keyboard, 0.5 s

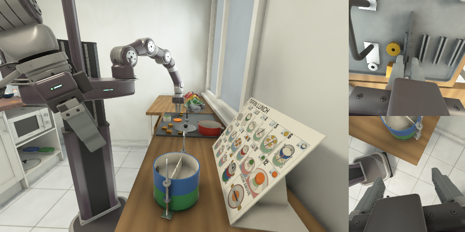R -168 130 295, 30 93 20, 54 0 -84, 94. L 35 350 1237, 0 100 0, -99 0 13, 16. Base. Camera 1250, 0 30 95, 100 -1 0

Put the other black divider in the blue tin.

L> f5 s1 x16
